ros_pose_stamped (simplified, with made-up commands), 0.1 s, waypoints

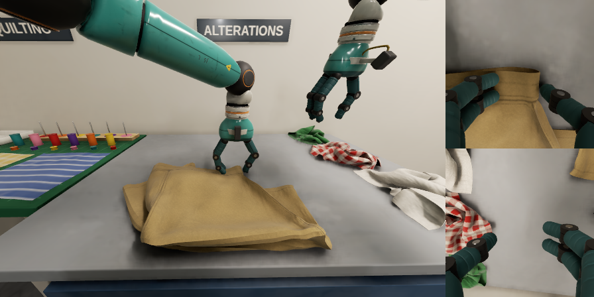R 579 -272 935, 11 0 -99, -23 97 -2, 54, tips 0 -36 145, 12 35 146, -12 35 146. L 572 -35 782, 1 1 -100, 0 -100 -1, 48, tips 0 33 145, 12 -32 146, -12 -32 147. Base. Head 0 23. Camera 195 0 1002, 92 0 -39, 0 -100 0
right_pose: {position: {x: 0.5792, y: -0.2718, z: 0.9353}, orientation: {x: -0.118, y: 0.992, z: -0.004, w: 0.055}}
right_gripper: {position: 0.0538}
right_thumb: {thumb_x: 0.0000, thumb_y: -0.0361, thumb_z: 0.1454}
right_index: {index_x: 0.0115, index_y: 0.0348, index_z: 0.1460}
right_middle: {middle_x: -0.0115, middle_y: 0.0347, middle_z: 0.1462}
left_pose: {position: {x: 0.5720, y: -0.0352, z: 0.7817}, orientation: {x: -1.000, y: -0.002, z: -0.003, w: 0.005}}
left_gripper: {position: 0.0481}
left_thumb: {thumb_x: 0.0000, thumb_y: 0.0330, thumb_z: 0.1454}
left_index: {index_x: 0.0115, index_y: -0.0322, index_z: 0.1465}
left_middle: {middle_x: -0.0115, middle_y: -0.0322, middle_z: 0.1465}
base: {forward: 0.0000, left: 0.0000, turn_left: 0.000}
head: {pan: -0.002, tilt: 0.400}

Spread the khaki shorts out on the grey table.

right_pose: {position: {x: 0.5792, y: -0.2731, z: 0.9351}, orientation: {x: -0.103, y: 0.993, z: -0.005, w: 0.055}}
right_gripper: {position: 0.0533}
right_thumb: {thumb_x: 0.0000, thumb_y: -0.0362, thumb_z: 0.1455}
right_index: {index_x: 0.0115, index_y: 0.0352, index_z: 0.1461}
right_middle: {middle_x: -0.0115, middle_y: 0.0351, middle_z: 0.1463}
left_pose: {position: {x: 0.5711, y: -0.0361, z: 0.7761}, orientation: {x: -1.000, y: -0.002, z: -0.003, w: 0.004}}
left_thumb: {thumb_x: 0.0000, thumb_y: 0.0328, thumb_z: 0.1451}
left_index: {index_x: 0.0115, index_y: -0.0319, index_z: 0.1462}
left_middle: {middle_x: -0.0115, middle_y: -0.0313, middle_z: 0.1463}
base: {forward: 0.0003, left: -0.0001, turn_left: 0.000}
head: {pan: -0.016, tilt: 0.400}
